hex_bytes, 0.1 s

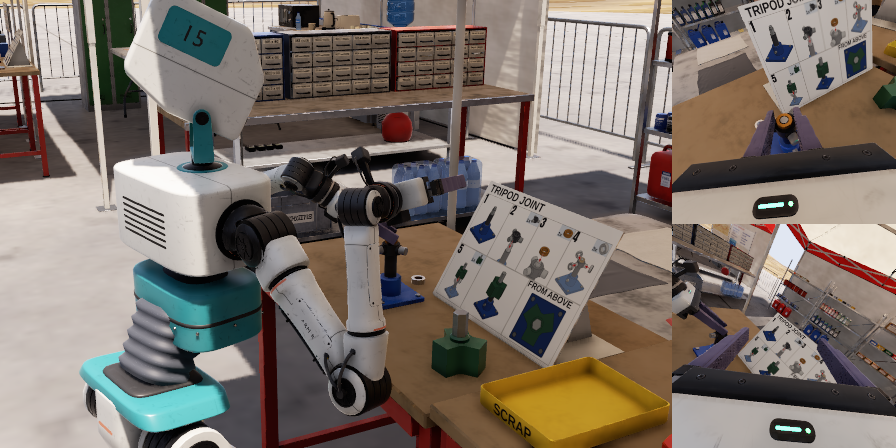R 172 401 1438, 52 13 85, 82 -36 -45, 128. L 128 587 1721, 83 56 2, 2 0 -100, 35. Base. Camera 743, 0 31 95, 100 0 0

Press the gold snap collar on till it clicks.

80080080080080080000081D8067E7800800800BA8800800800
